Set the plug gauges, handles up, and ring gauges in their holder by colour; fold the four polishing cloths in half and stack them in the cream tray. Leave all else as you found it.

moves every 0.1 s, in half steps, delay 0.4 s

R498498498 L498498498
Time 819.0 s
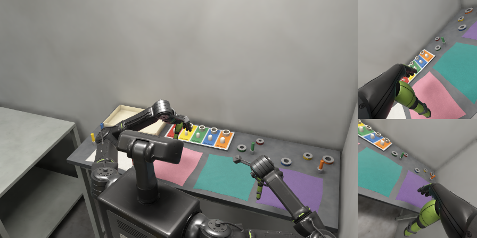C535 R571755486501600500555500583096t515488623i521606624m504606625r487607622l472604602e594735405 L491744559500600500445500416096t515512623i521394624m504394625r487393622l472396602e412735542

hold
Li501500500r500511501l500502501
Li502500500m501500500r500542494l502524507
Li502500500m502500500r502563467l506554496
Lr503550448l507561468
Ll505538455
Ll501511465
Ll500500486
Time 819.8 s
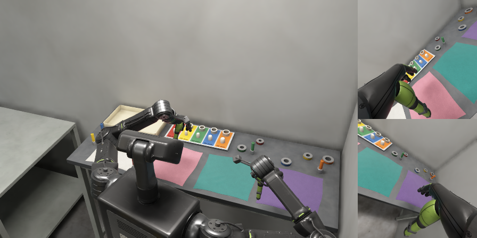C535 R571755486500600500555500583096t515488623i521606624m504606625r487607622l472604602e594735405 L491744559500600500445500416096t515512623i523395624m505394625r487424620l473412608e412735542

Lt500499500i500501500m500501500r500499495l500498494
L492500499t500488501i500515501m500512500
L484504499500498500500
L473508502500496500500t500486501i501513500m500512500r500500499
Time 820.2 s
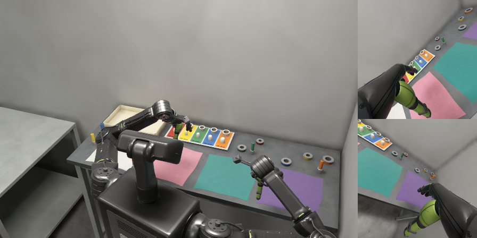C535 R571755486500600500555500583096t515488623i521606624m504606625r487607622l472604602e594735405 L491744559500600500445500416096t515512623i523394624m506394625r490461570l478462563e412735542

L463512502500494500500t500488500i501511500m500512500
L451516504500492500500t500487500i500505500m500512500
L442518505500492500500t500495500i500505500m500506500
L435522503500492500500t500496500i500504500m500505500
